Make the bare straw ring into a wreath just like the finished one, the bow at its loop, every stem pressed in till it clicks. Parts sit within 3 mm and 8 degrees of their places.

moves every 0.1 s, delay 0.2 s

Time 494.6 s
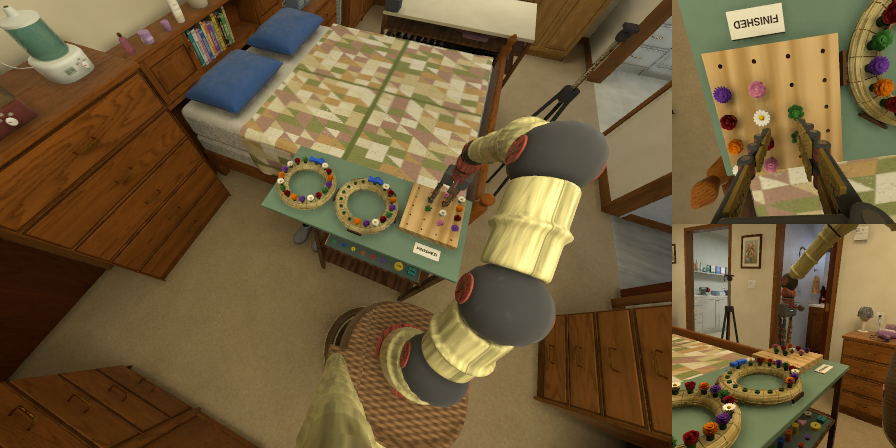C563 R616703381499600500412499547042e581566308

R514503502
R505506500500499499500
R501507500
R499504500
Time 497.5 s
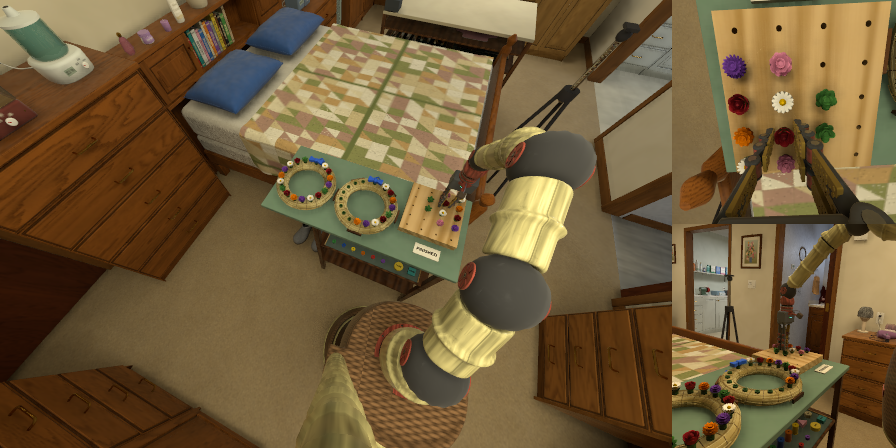C563 R623711382500600500409499541029e586571311

R489472497499497500500
R478476496499495500500
R467483494500494500500
R457490493500492500500
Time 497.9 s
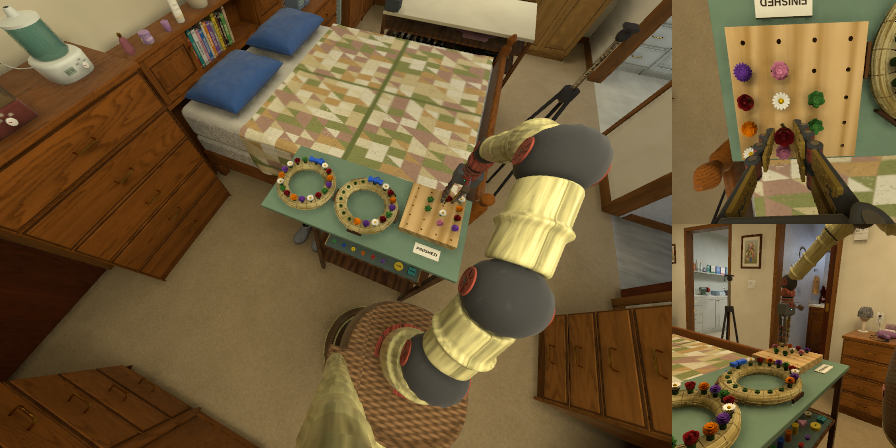C563 R621701382500600501408500540029e584566308

R449495491500490500500
R447497491500489500500
R447498491500489501500
R448497491500489501500
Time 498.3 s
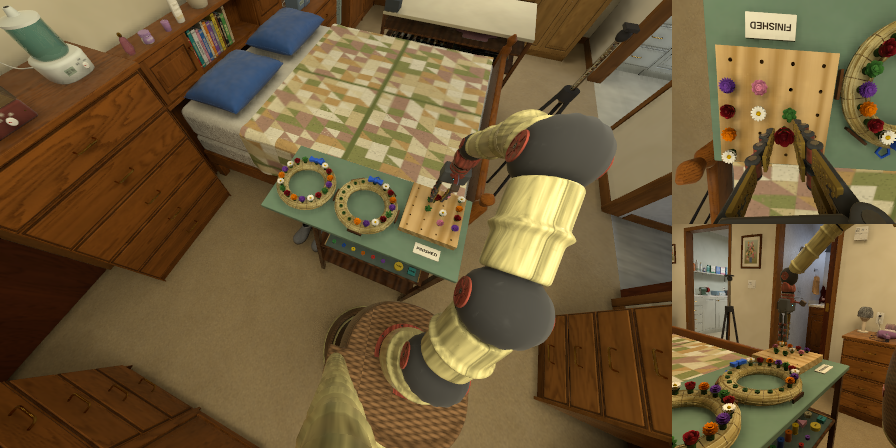C563 R601697379501600500404501527029e571558304

R448498490499489501500
R448497490500490501500
R448497491500490501500
R448497491500489501500
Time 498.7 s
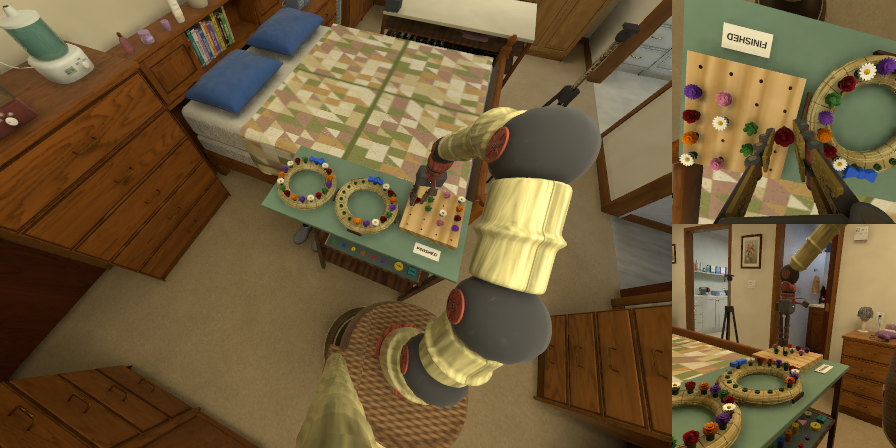C563 R579697376501600500401501511029e561554301

R448498491500489501500
R449498491500489501500
R449498491500489501500
R448497491500490501500
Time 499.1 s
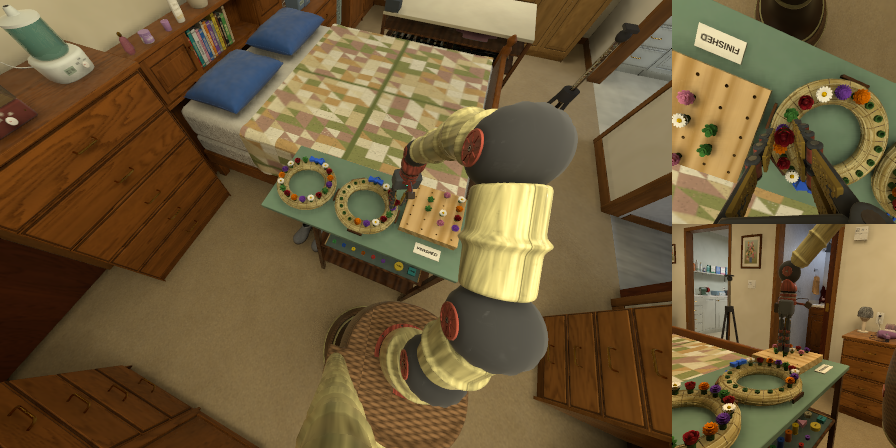C563 R556696373501600501400501495029e550551299

R448497490499490501500
R448497490499489501500
R450498491500489501500
R458498493500491501500
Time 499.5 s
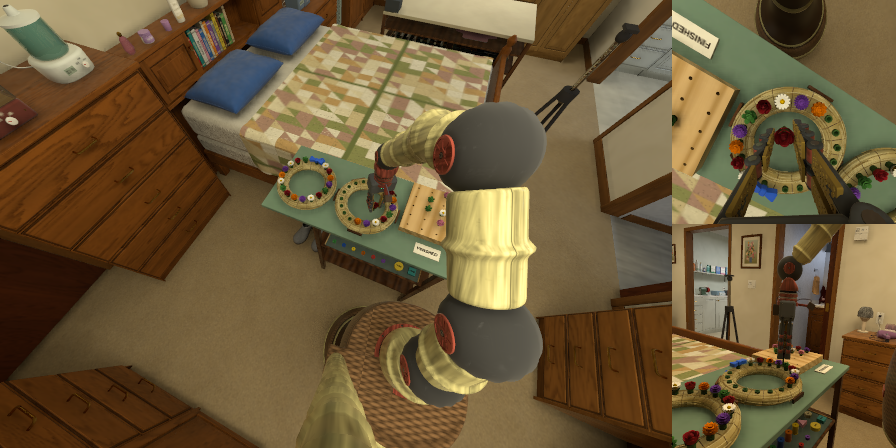C563 R534696370501600500402501480029e540550297

R467498494500493501500
R478500496500495501500
R487503497
R495505498500499501500
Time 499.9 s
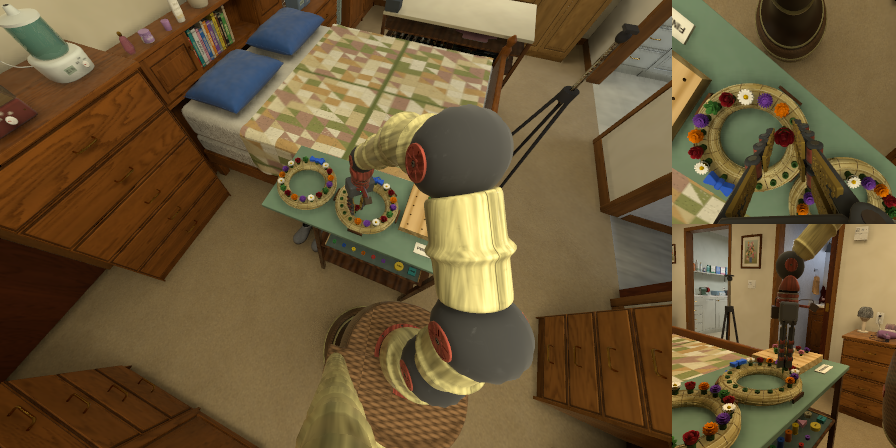C563 R518696368501600500405501468029e533551296

R499506499
hold
R501500499
hold
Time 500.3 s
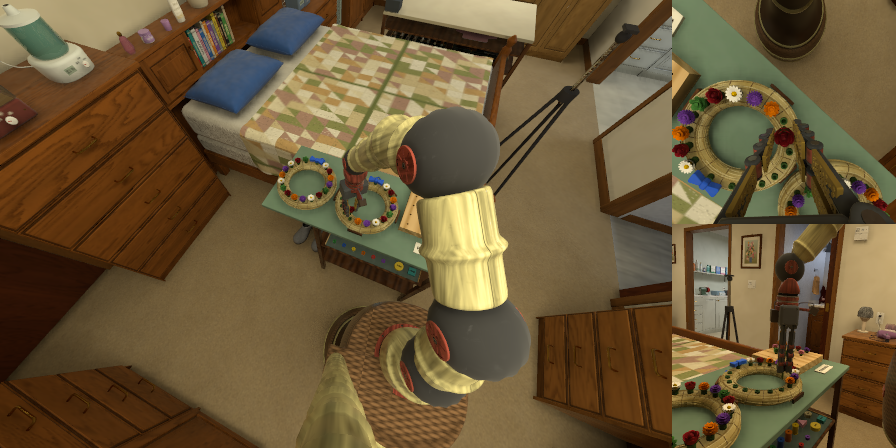C563 R515699367500600500406500466029e532552298

hold
hold
R500508498
R500517498
R501520498
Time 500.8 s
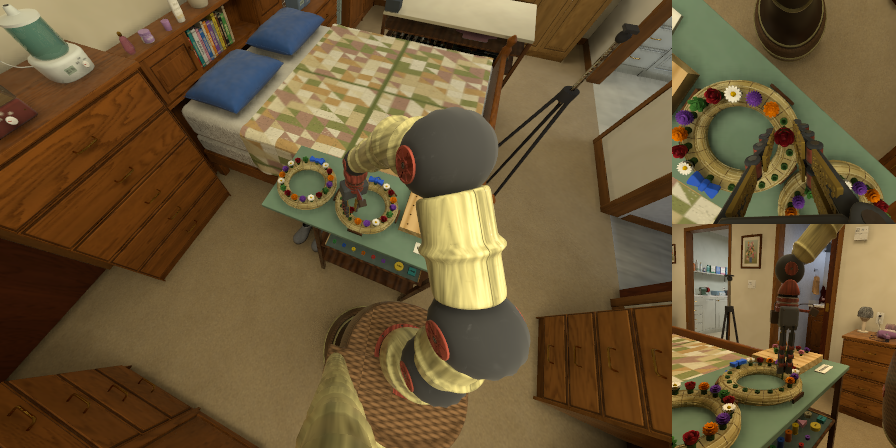C563 R515699367500600500406500466029e532552298

R501517499
R501516499
R501515498
R501514498
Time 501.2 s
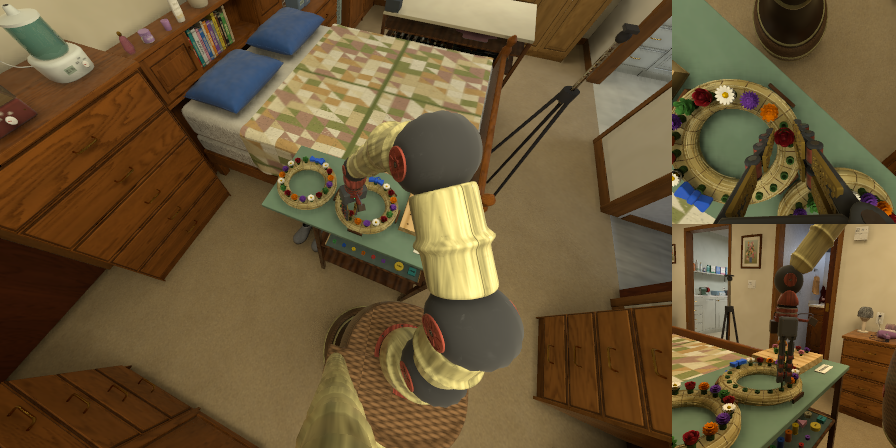C563 R515708367500600500406500466029e531557303

R501512498
R500506499
hold
hold
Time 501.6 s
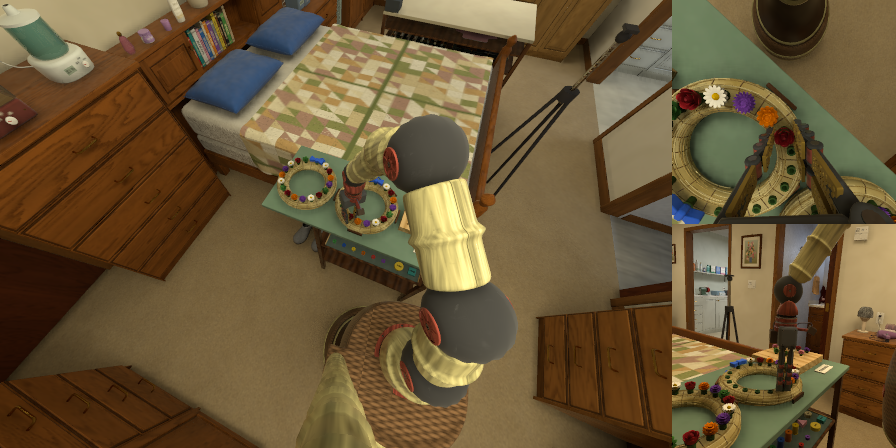C563 R515713367500600500406500466029e530560305

R500501499
R500499499500500500513
hold
hold
hold
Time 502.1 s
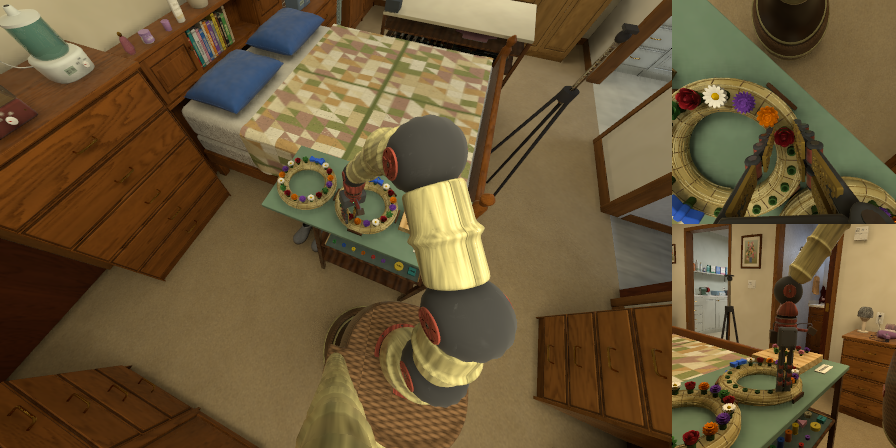C563 R515713367500600500406500467029e530560305

hold
hold
R501497498
R501493498
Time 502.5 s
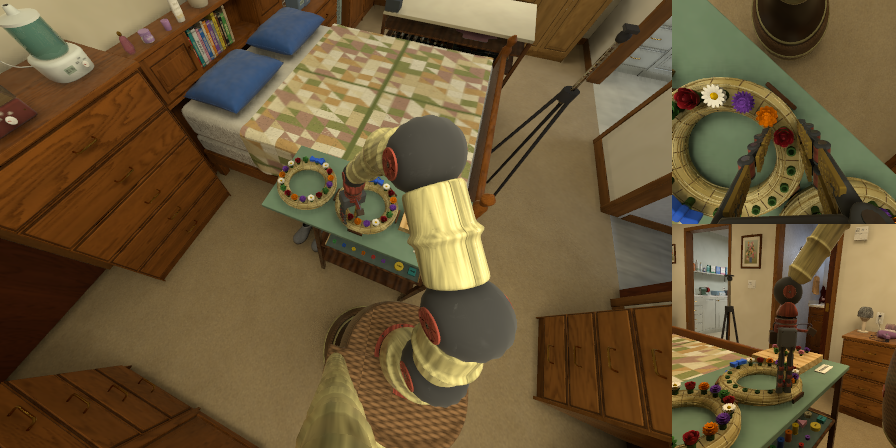C563 R515713367500600500406500466042e530560305

R501488499
R501481499
R502477499
R506477499
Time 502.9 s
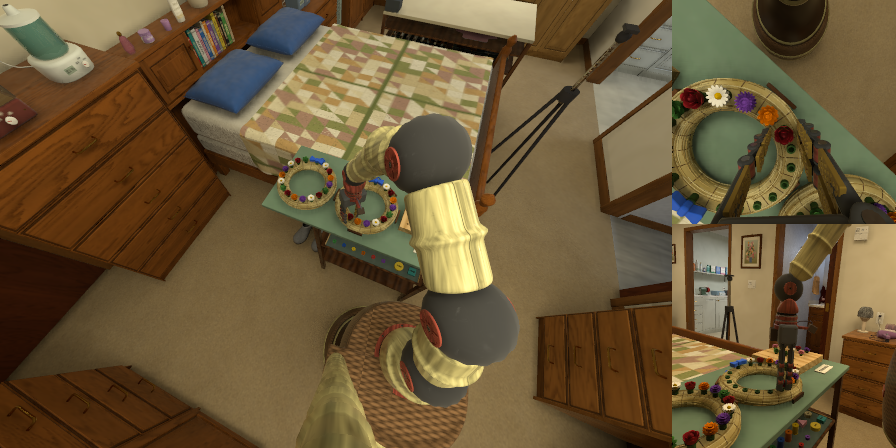C563 R515709367500600500406500466042e531558303

R512481500500501500500
R522488502500502500500
R533494504500503500500
R544497505500503500500
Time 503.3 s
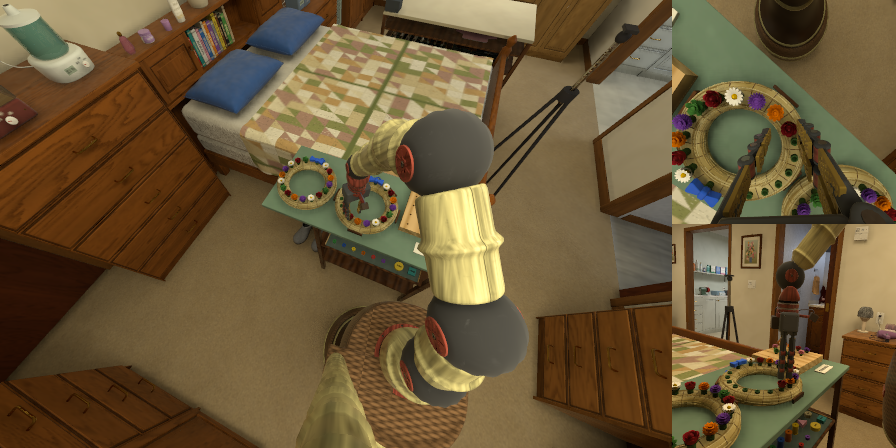C563 R520702368500600500405500468042e535554300

R552498506500504500500
R555499505500504500500
R555499505500504500500
R554499506500504499500
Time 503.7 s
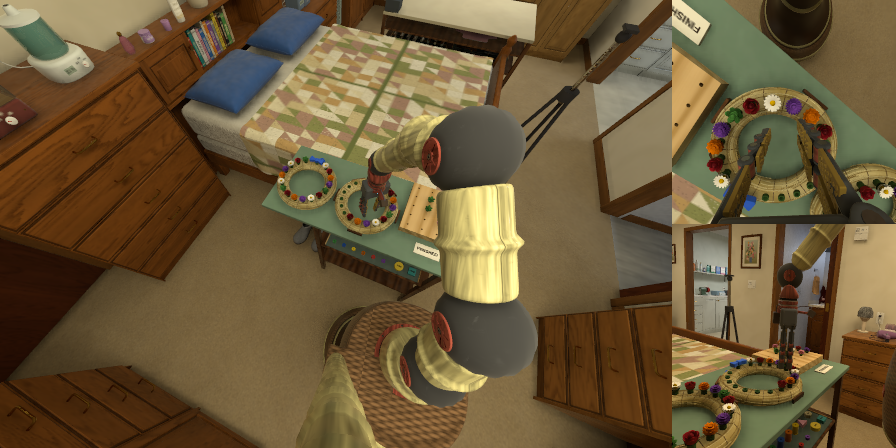C563 R540702370499600500404499473042e545553300

R554499507500505499500
R554499506500505499500
R555500505500504499500
R555499506501504499500
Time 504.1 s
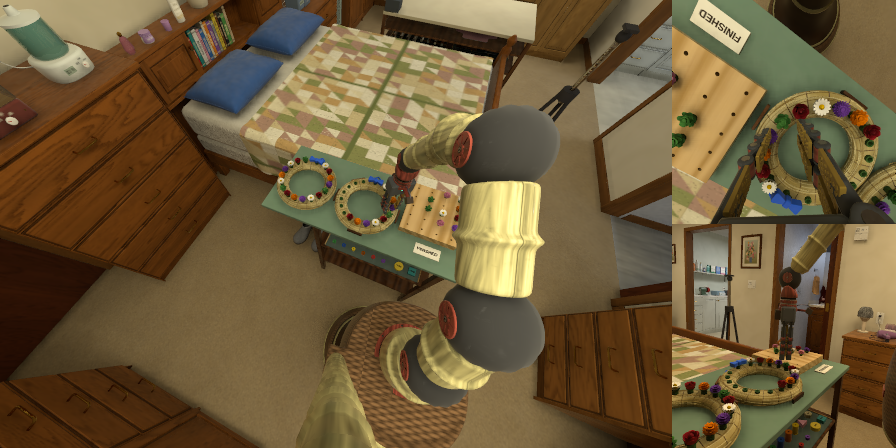C563 R563702373499600499402499479042e556555302

R555499506501504499500
R554499506500504499500
R553499505500504499500
R546499505500504499500
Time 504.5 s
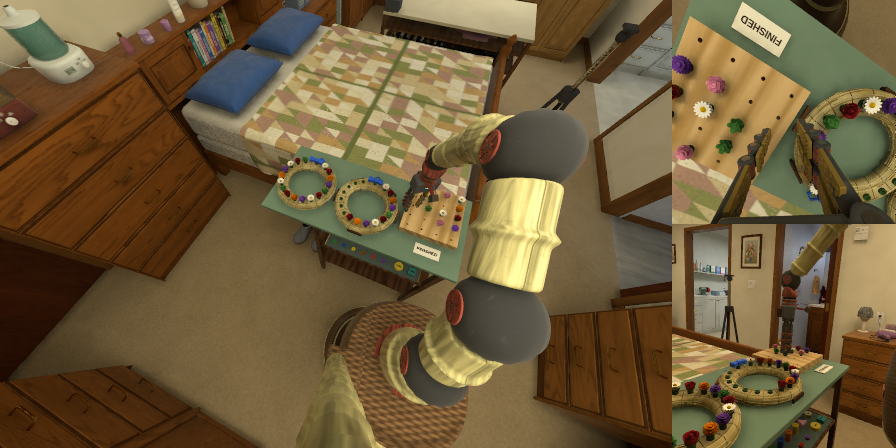C563 R586702375499600500401499485042e567558304

R536500503500503499500
R523502502500502499500
R514503501
R506505500
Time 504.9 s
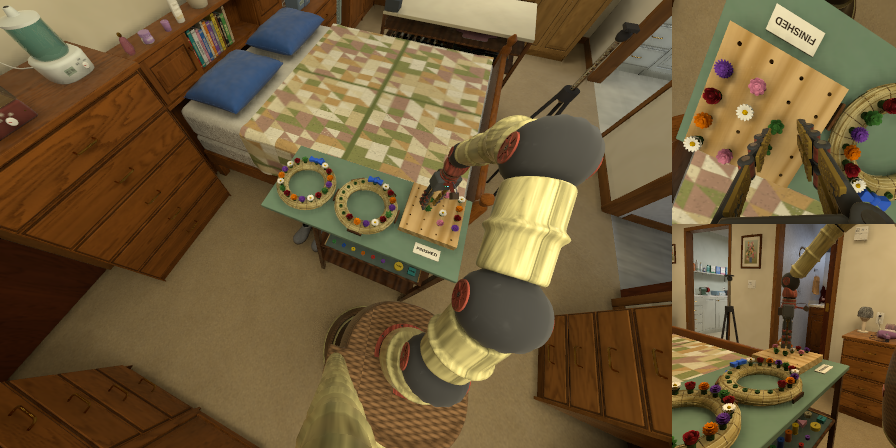C563 R601703377499600500401499490042e574561306

R502506500
R499504499
hold
hold
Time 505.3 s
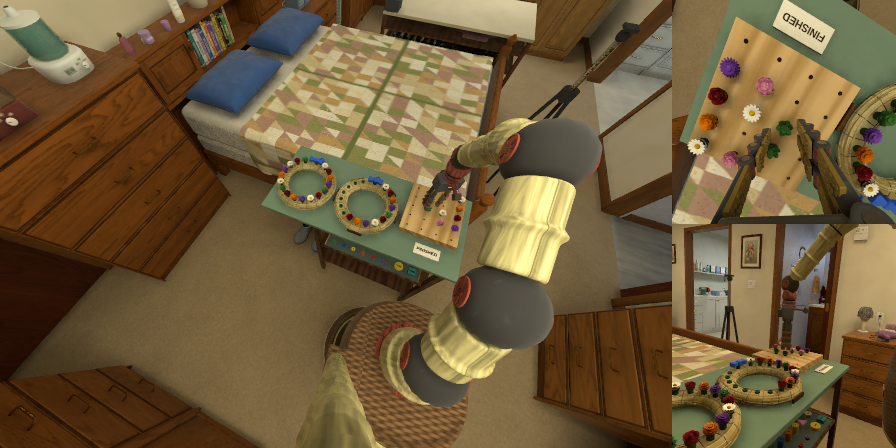C563 R603706377500600499401500490042e576563307

hold
R500508499
R500517499
R500520499
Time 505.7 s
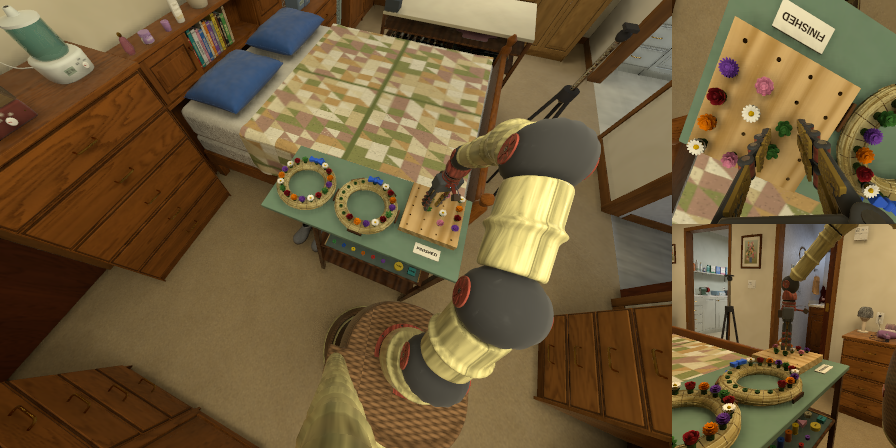C563 R603707378500600500401500490042e576564308

R501515499
R500508498
hold
hold
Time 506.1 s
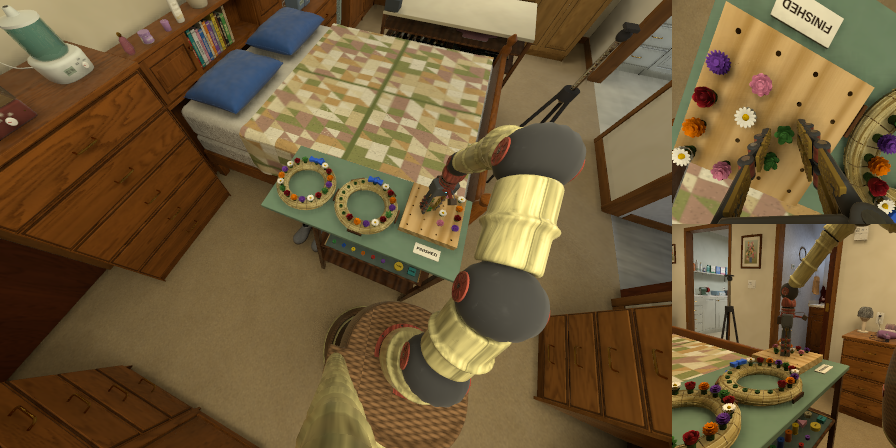C563 R603715377500600499401500490042e577568310

R500498499501500500483
hold
hold
hold
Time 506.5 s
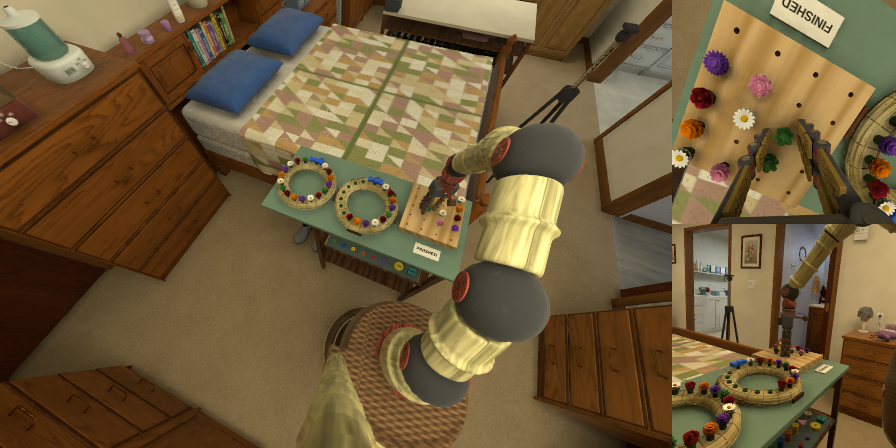C563 R603714377500600500401500490042e577568310

hold
hold
hold
R500498499500500500494
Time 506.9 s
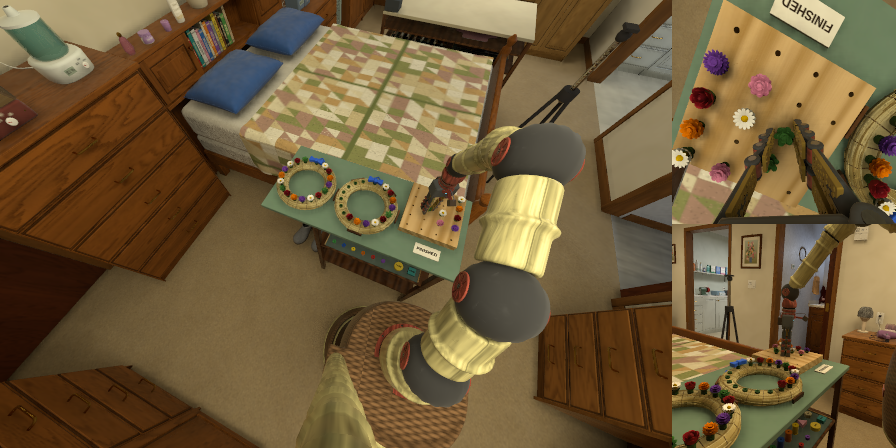C563 R603714377500600500401500490029e577568310

R500497499
R500493499
R500488499
R500481499
R500475499
R496471499
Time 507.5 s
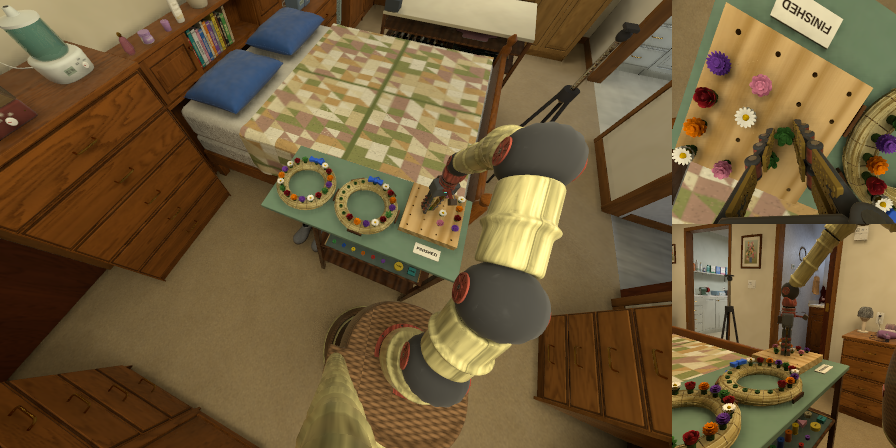C563 R603711377500600500401500490029e576565308

R489472499
R479477498
R469483498
R459489498500501500500
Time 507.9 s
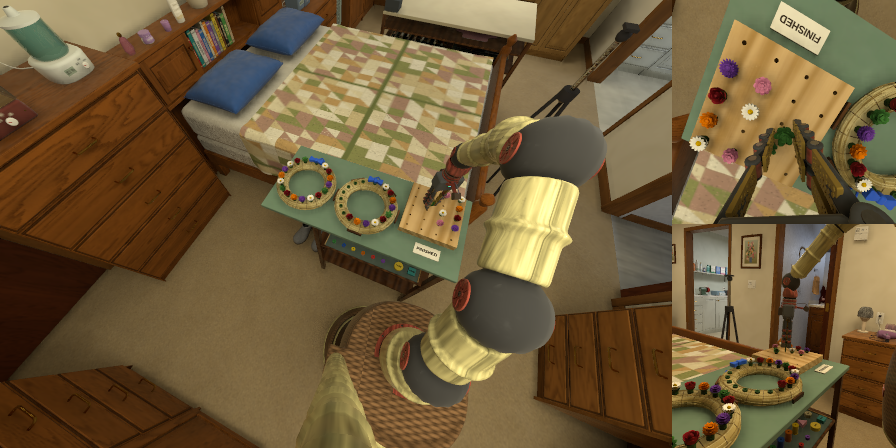C563 R600700377500600501401500490029e572559304

R452494497
R449498497
R449498497
R450498497
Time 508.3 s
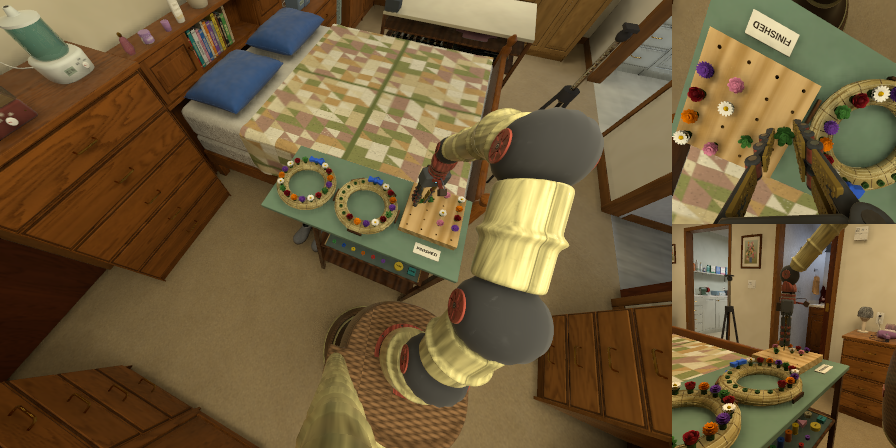C563 R582697377501600500400501491029e562555302

R450497496
R450497496
R450497497
R450498497500501501500
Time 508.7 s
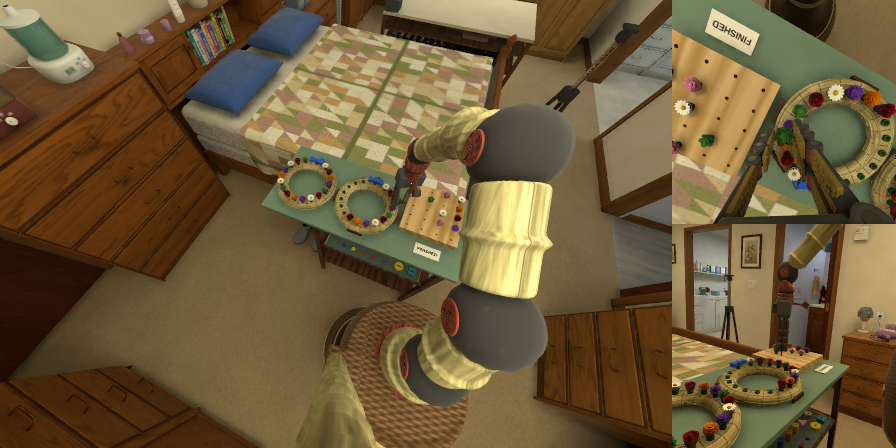C563 R560697376501600500400501491029e552553301

R450497497
R450497497
R450497497
R450497497
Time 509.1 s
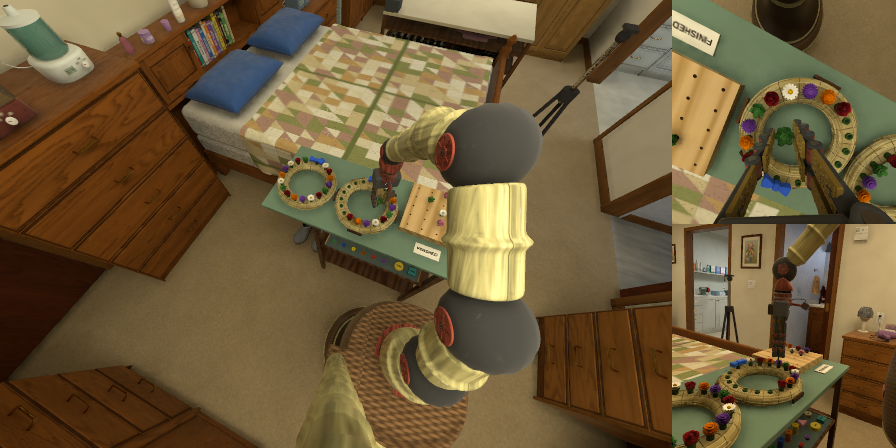C563 R539696376501600500400501492029e542553300

R451497497
R458497498
R468498498
R479500498
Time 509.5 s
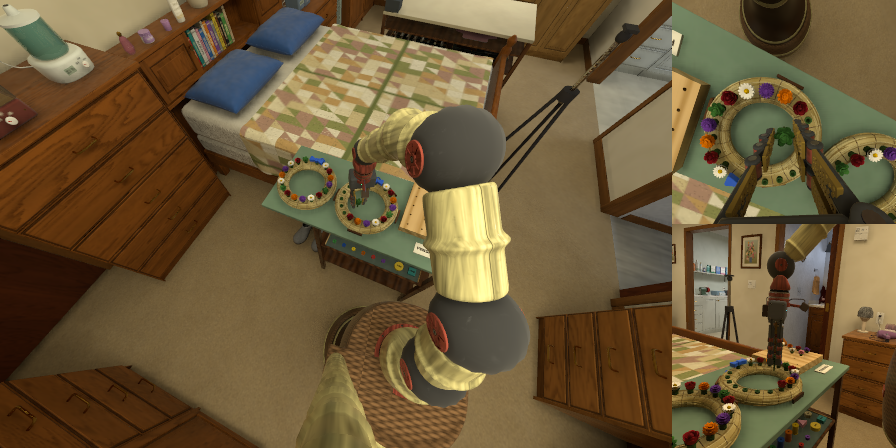C563 R518696375501600500400501492029e533554300

R488503498
R495506499
R499506499
R501504499
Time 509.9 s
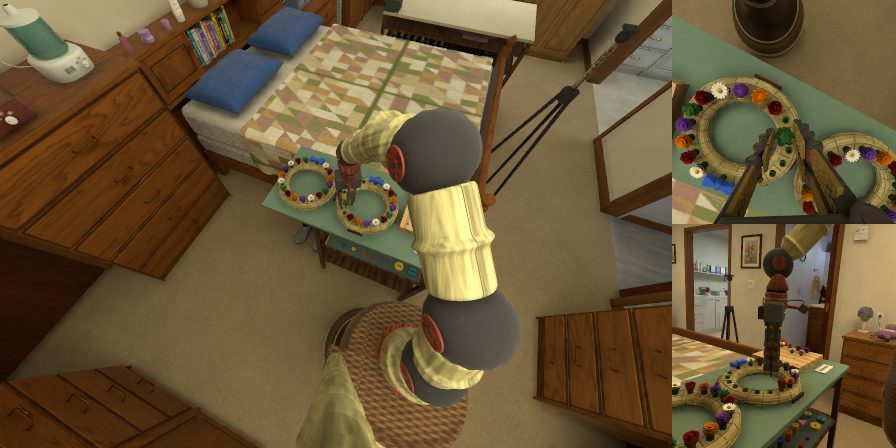C563 R509697375500600500400500492029e530555301

R501500499
hold
hold
hold
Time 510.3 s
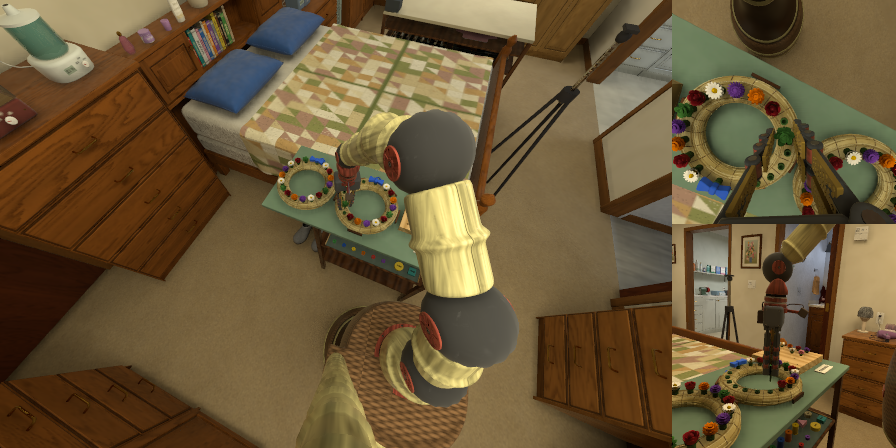C563 R509699375500600500400500492029e530556302

R500507498
R500516498
R500520498
R501518499500501500500
R501517498
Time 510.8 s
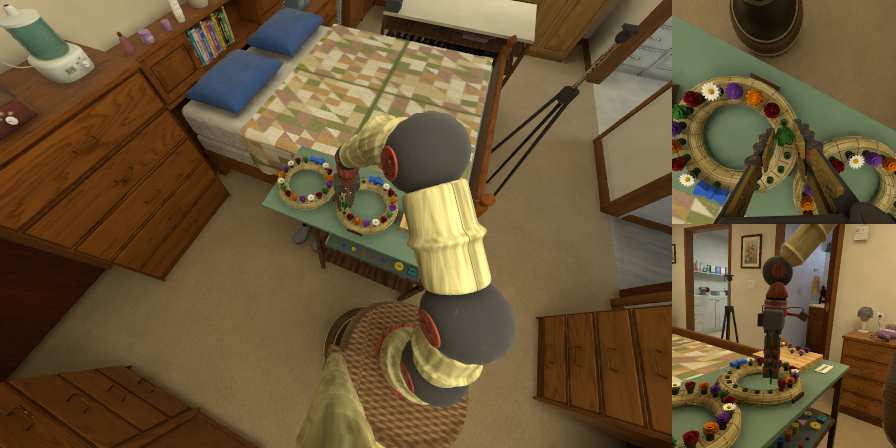C563 R509703375500600500400500492029e529559304

R501515498
R501513498
R501511499
R500506499
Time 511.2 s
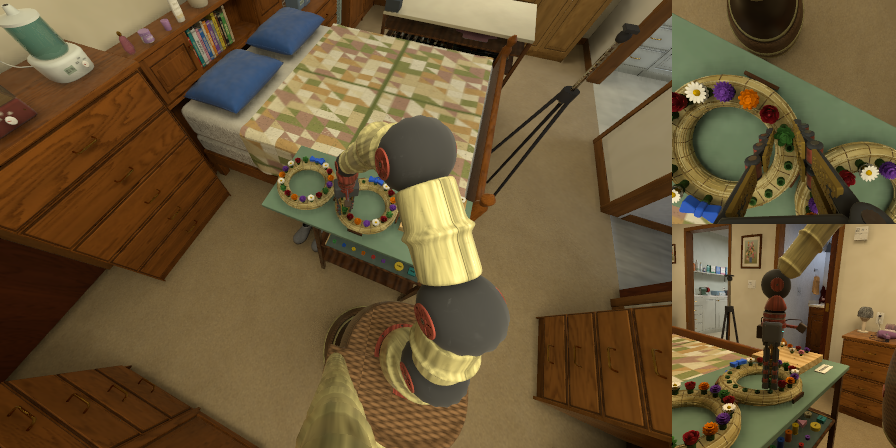C563 R509711374500600500400500493029e528563308

R500502499
hold
hold
R500500499
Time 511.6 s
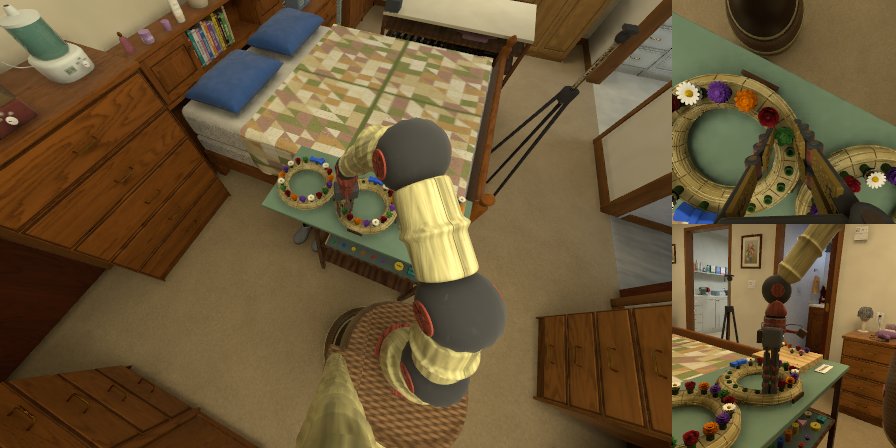C563 R509713375500600500400500493029e527564309

R500499499500499500513
hold
R501499499500500500500
hold
hold
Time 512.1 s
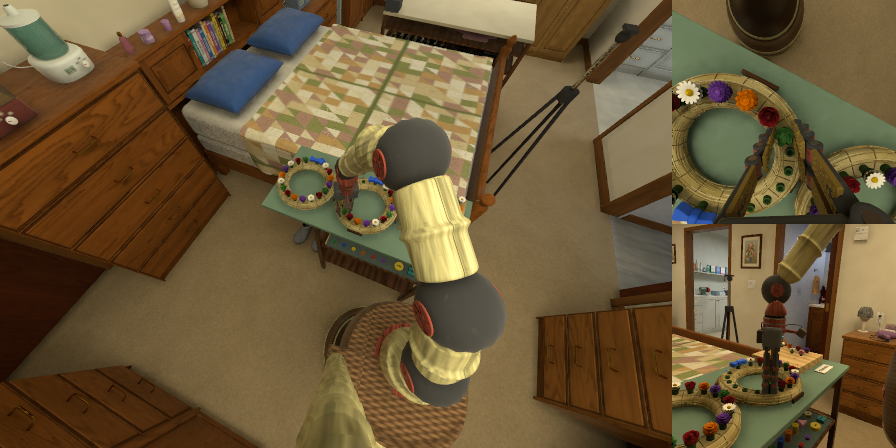C563 R509713375500600500400500492029e527564308

hold
hold
hold
R500497498
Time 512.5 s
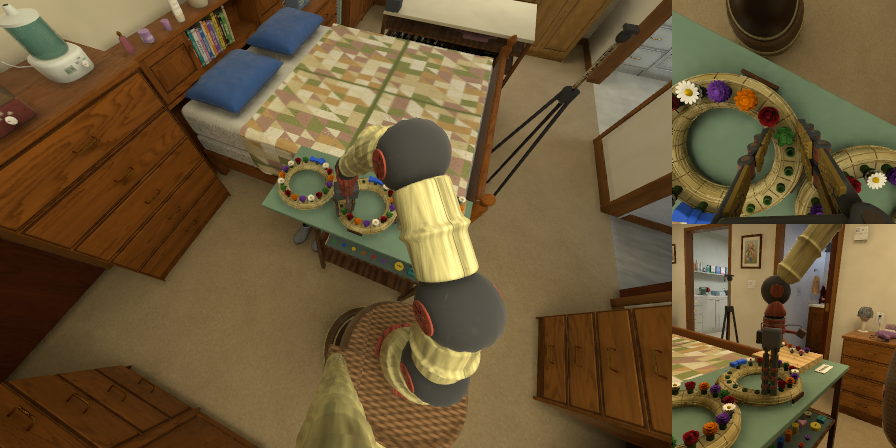C563 R509713375500600500400500492042e528564308

R500493498
R501488499
R501481499
R501476499
R505477499
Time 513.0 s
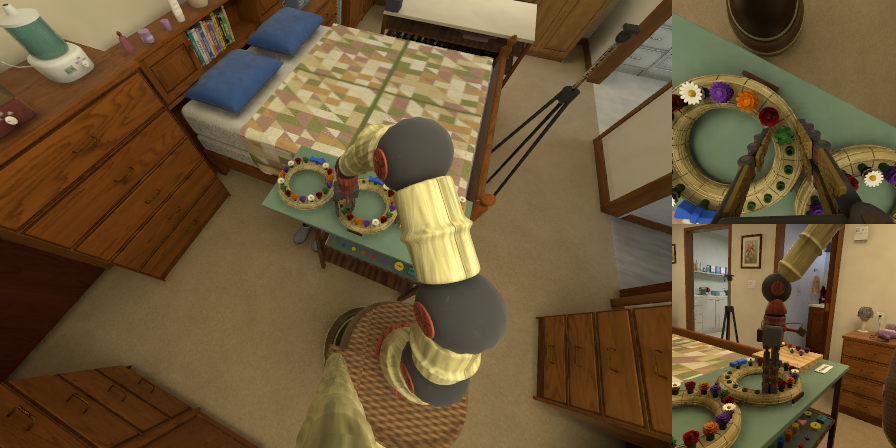C563 R509710374500600500400500492042e528561306

R512481499500501500500
R523488498
R533494498500502500500
R543498498500503500500
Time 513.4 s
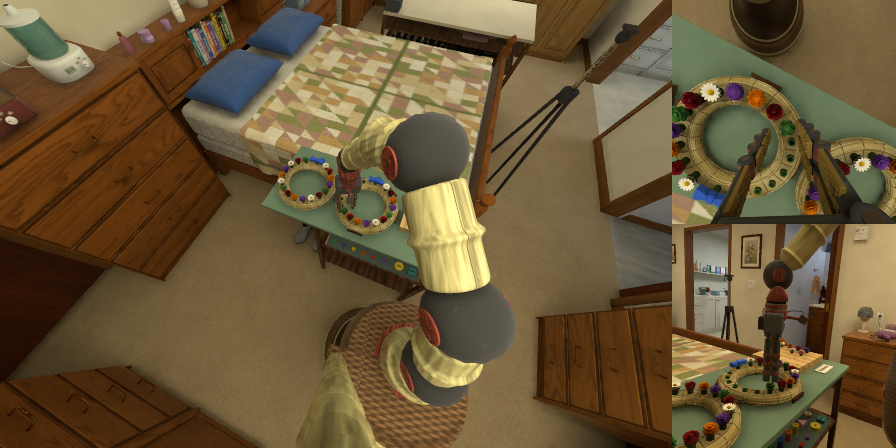C563 R513702375500600500400500493042e532557303

R550499497500503500500
R553499497500503500500
R554498498500504499500
R554498498500504499500
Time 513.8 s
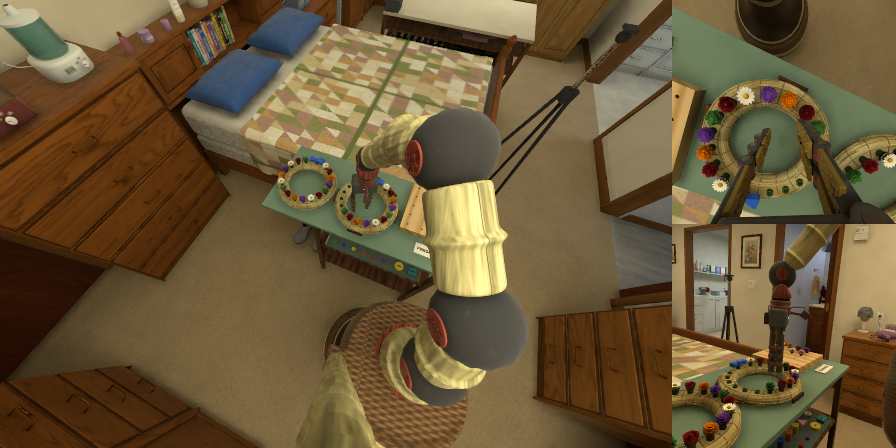C563 R531702374499600500400499497042e541555302

R553499497500503499500
R553499497500503499500
R553499498500503499500
R553499498500503499500
